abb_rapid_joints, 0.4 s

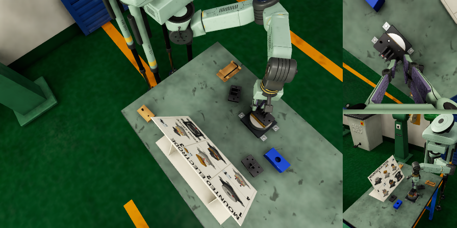R joints -47 107 72 96 71 105 -4, 716 -31 125, 1 -1 -100, -77 -64 -1, 17. Torso joints 591. Base. Camera 808 -444 949, -34 15 -93, 65 75 -12
MoveAbsJ [-47.2,106.7,71.9,95.6,71.3,104.8,-3.6], vmax, fine, tool0;
g_MoveTo 17.5;
Set_torso [590.7];
Set_base [0.0,0.0,0.0];

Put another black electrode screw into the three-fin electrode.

MoveAbsJ [-52.1,108.8,64.1,114.5,72.6,95.3,-21.9], vmax, fine, tool0;
g_MoveTo 24.5;
Set_base [-0.1,-0.1,0.0];
